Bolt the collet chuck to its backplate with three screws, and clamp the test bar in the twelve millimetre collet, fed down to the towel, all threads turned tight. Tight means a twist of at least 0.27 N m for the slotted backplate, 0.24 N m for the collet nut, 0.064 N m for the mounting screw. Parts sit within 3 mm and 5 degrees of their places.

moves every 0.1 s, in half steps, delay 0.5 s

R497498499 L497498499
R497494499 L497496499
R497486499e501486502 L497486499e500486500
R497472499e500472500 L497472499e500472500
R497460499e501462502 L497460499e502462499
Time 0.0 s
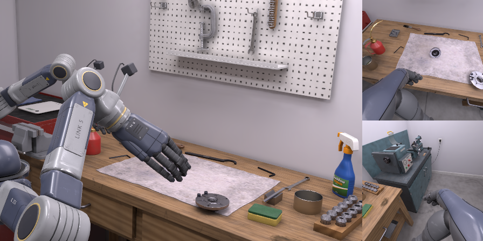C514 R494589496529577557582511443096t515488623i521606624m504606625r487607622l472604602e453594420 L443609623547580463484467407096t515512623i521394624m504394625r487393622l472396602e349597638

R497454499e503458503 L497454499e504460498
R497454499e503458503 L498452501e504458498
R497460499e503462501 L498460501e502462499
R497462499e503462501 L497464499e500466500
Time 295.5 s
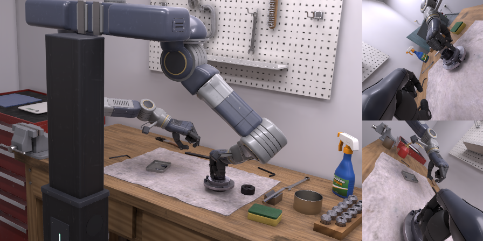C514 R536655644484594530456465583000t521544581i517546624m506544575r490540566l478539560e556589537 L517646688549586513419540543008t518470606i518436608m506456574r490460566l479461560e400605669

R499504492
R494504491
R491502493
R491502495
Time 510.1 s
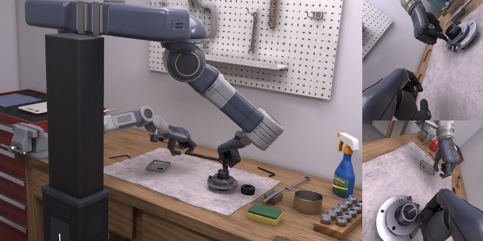C514 R549655659500600500433500574000t521544580i518546624m506544574r490540566l478539560e559594564 L510653691524591534404527496008t517470606i518436608m507457574r490460566l479461560e418619622

R492516497498592501500
R493516499498598501500i498508502
R493516499496600500500i498509503
R492516497496598502500e486508555
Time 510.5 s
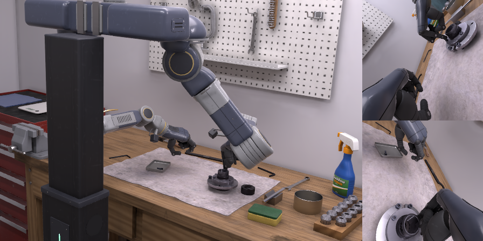C514 R549655658500600500488500599000t521544580i517546624m506544574r490540566l478539560e550601555 L510653691524591534404527496008t517470606i518436608m507457574r490460566l479461560e418619622

R495518498498596501500e528492564
R497518499498598501500i499506502e540484583
R496518500498602501500i498508502e534478600
R496518502498608501500e520472608
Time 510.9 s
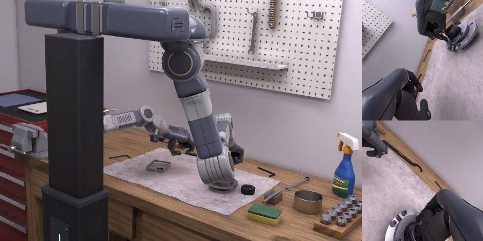C514 R548656658500600501555499583000t521544580i517546624m506544574r490540566l478539560e526615559 L510653691524591534404527496008t517470606i518436608m507457574r490460566l479461560e417619622

R496516502499614503500i498510503e502466611
R494506500499590503500i498510503e495472584
R493492499498544501500i498510503
R498488496500486500500i498508502
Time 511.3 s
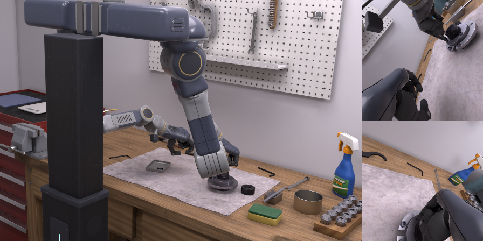C514 R548655658500600501597500525000t521544580i517547624m506544574r490540566l478539560e528614573 L510653691524591534404527496008t517470606i518436608m507457574r490460566l479461560e417619622

R501490493500428500500
R500496489500398500500i500497499
R498498490501392502500i501494498e491528392
R498498494501394502500e477522395
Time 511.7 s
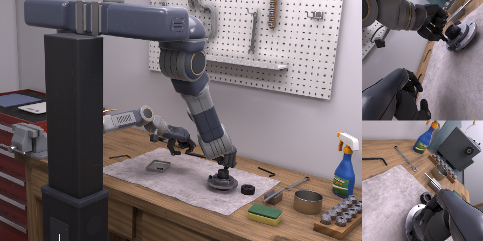C514 R547655659500600500587500451000t521544580i517548625m506544574r490540566l478539560e531608595 L509653692524591534404527496008t517470606i518436608m507457574r490460566l479461560e417619622

R499500498502400499500
R502500499502402499500e458514424
R503498501502400499500i500502501e490500439
R504498500502398499500e544480448
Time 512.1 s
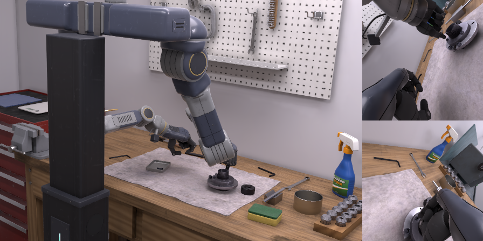C514 R547654658500600499600500490000t521544580i516553626m506544574r490540566l478539560e531612584 L510653692524591534404527496008t517470606i518436608m507457574r490460566l479461560e418619622

R506500498502400499500
R505502496501404502500
R505502496499406503500
R504500498499408503500
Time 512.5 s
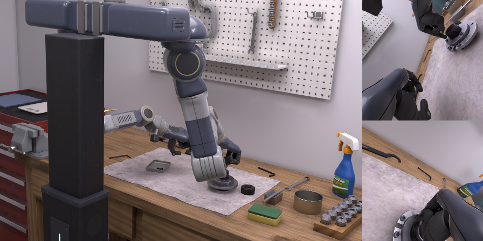C514 R547654658499600499578501563000t521544580i518546624m506544574r490540566l478539560e524616563 L510653692524591534404527496008t517470606i518436608m507457574r490460566l479461560e418619622

R504498500501408502500
R504496505501404502500
R503494507501398502500
R499494509501394502500
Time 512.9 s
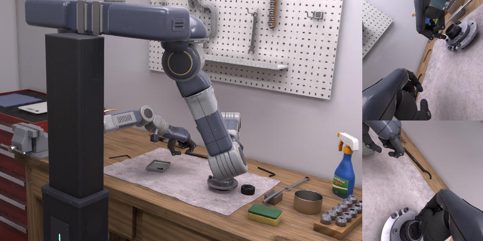C514 R548654658501600499513501599000t521544580i518548625m506544574r490540566l478539560e540608555 L510653692524591534404527496008t517470606i518436608m507457574r490460566l479461560e418618622

R497496508501388502500
R497498508501384502500
R495496509500384500500e486446640
R494494507500412500500e479456608
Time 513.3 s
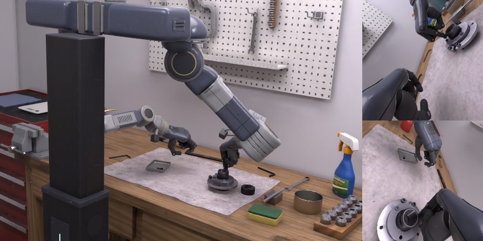C514 R549654658501600499445501583000t521544580i518548625m506544574r490540566l478539560e559595562 L510653692524591534404527496008t517470606i518436608m507457574r490460566l479461560e418618622

R495496504500458500500
hold
hold
hold
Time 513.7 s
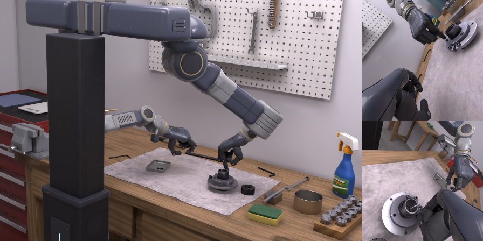C514 R550654659500600500401500514000t521544580i518548625m506544574r490540566l478539560e562585587 L510653692524591534404527496008t517470606i518436608m507457574r490460566l479461560e418618622

hold
R498506501
R498510501
R497510499
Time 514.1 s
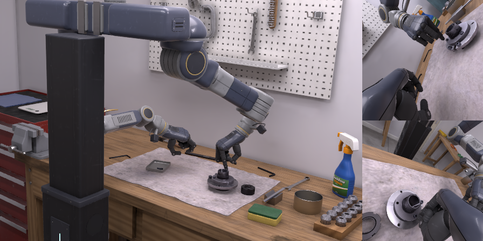C514 R549654661500600500404500473000t521544580i518548625m506544574r490540566l478539560e560580601 L510653692524591534404527496008t517470606i518436608m507457574r490460566l479461560e418618621

R497508497
R498512494
R496516491501508497500i499502501
R499518487501548497500
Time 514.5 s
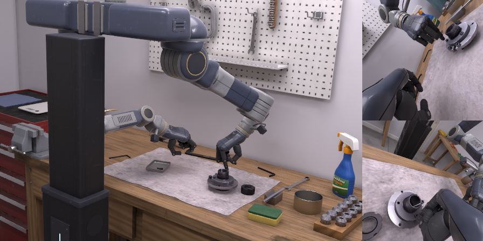C514 R549654661500600500404500473000t521544580i518548625m506544574r490540566l478539560e559580602 L510653692524591534404527496008t517470606i518436608m507457574r490460566l479461560e418619622

R503516486499592498500i499505502e523544391
R505516485500614500500i498508503e512550370
R503516486500616500500e493552371
R501516487498610501500i498508503e476550387
